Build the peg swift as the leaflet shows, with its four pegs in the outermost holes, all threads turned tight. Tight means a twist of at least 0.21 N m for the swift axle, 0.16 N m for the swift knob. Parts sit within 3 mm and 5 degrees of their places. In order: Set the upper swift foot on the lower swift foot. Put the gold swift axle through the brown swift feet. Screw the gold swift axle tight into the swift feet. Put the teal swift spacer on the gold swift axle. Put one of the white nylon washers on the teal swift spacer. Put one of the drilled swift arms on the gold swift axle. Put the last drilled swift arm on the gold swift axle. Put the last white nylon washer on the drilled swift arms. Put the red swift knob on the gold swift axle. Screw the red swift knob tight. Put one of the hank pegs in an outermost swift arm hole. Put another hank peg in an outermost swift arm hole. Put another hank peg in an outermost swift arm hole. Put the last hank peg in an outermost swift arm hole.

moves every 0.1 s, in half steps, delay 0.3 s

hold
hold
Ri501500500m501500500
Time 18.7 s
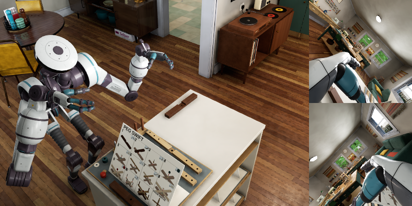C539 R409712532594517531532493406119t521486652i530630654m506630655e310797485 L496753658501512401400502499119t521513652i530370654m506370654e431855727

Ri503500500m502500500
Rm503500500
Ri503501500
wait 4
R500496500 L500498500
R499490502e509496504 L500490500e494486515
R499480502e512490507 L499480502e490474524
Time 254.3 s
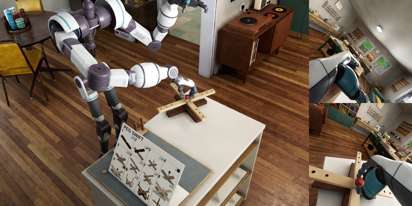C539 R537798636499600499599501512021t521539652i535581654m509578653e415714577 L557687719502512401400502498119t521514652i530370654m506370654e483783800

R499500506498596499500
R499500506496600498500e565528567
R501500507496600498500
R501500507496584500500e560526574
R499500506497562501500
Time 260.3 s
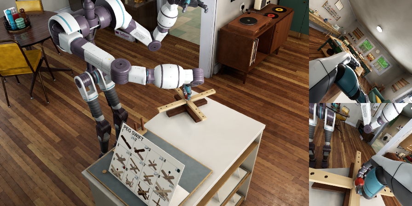C539 R539798636498600498502502600021t522539653i535582655m508577654e436725600 L557687719502512401400502498119t521513652i530370654m506370654e483784800

R497500497502574494500
R496500498502566496500e457460453
R496500498502562496500
R497498501502558496500
R497498501501556498500e486470483
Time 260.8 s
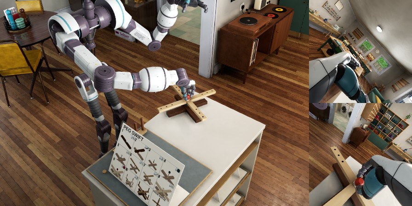C539 R539798636499600499570502572021t522539653i534582655m509577654e419719582 L557687719502512401400502498119t521514652i530370654m506370654e483784800

R497498501501556498500e487492490
R497500501499556497500
R497500503498556499500
R497500503498558499500
R498500504498566499500
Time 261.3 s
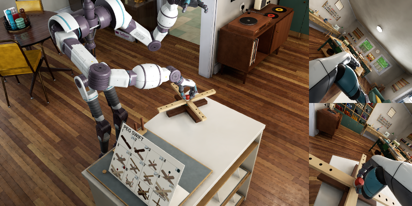C539 R538798636499600500596501526021t522539652i534582655m509577654e415713577 L557687719502512401400502498119t521513652i530370654m506370654e483783800

R498500506499576497500e522528520
R498500506499584497500
R499500506498592499500e551528548
R501498507497598501500
R501498507496600500500e570530576
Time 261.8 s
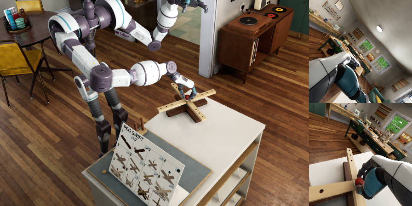C539 R537798636500600501593501462020t522539652i534582655m509577654e419720581 L557687719502512401400502498119t521513652i530370654m506370654e483784800

R501498509496594500500
R501498507497574501500e554522567
R500498504497550501500
R499498502497526503500
R497498501
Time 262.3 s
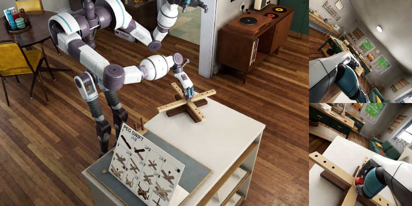C539 R538798637500600501534501406021t522539652i534582655m509578654e433728598 L557687719502512401400502498119t521513652i530370654m506370654e483783800

Rt502527490i497481494m499488495
Rt501521493i498484495m500491496
hold
Rt501511497i499492498m500495498
R500498500500498500500t500501500i499500500m500499500
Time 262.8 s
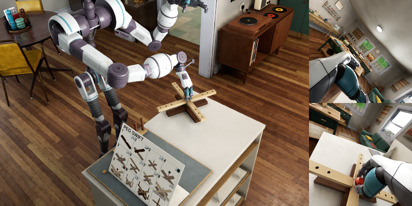C539 R538798637499600500523500403021t522539652i534582655m508578654e436729601 L557687719502512401400502498119t521513652i530370654m506370654e483783800

Rt500500499i499501500m499500500
R499496502500498500500t500500499m500501500
R499496502500488500500t500500499i500501500
R500498500500470500500m500501499
R499500497500446500500t500495500i500504499m500505499e466476453
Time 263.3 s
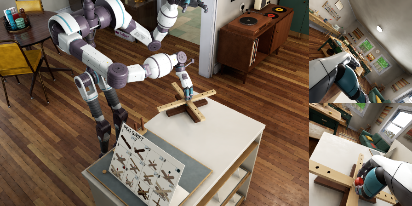C539 R538798637499600500524500403024t522537653i534584655m508579654e436728601 L557687719502512401400502498119t521514652i530370654m506370654e483783800

R498500495500420500500t500489501i499508499m501510499
R501498494502406501500m501511500e438466426
R499502493502402501500t500494501i500503500m501506501
R501500494502404501500i500499501m500501501e439470439
R500500496504408500500i500497500
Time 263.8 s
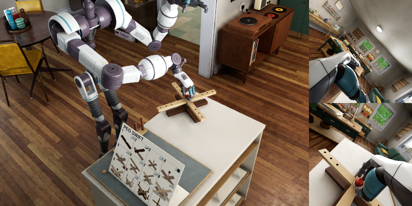C539 R538798637499600498573500431042t522528653i533591654m509589654e426722589 L557687719502512401400502498119t521514652i530370654m506370654e483784800

R502496494504416500500i500498500e465458465
R502500494504428500500e484452478
R504496495504440500500
R502502496504444502500
R504498495504446502500
